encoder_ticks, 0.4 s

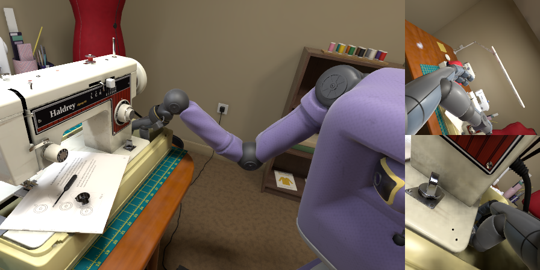R joints 27 24 28 103 5 -88 23, 518 -563 36, 10 2 -99, 66 -75 5, 10, tips 17 28 105, 26 54 106, 7 54 106. L joints 75 29 -19 124 63 -65 124, 514 89 487, 5 -98 17, -98 -1 22, 83, tips 17 11 104, 26 -92 107, 7 -92 107. Torso joints 217. Camera 683 62 447, -47 -74 -47, -87 47 14
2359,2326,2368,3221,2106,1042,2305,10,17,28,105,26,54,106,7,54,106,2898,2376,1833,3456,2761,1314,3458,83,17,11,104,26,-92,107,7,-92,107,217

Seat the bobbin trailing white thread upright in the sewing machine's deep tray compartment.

2385,2348,2334,3157,2078,1062,2296,0,18,32,104,26,50,105,7,52,106,2899,2375,1833,3455,2760,1314,3457,83,17,11,104,26,-92,107,7,-92,107,217
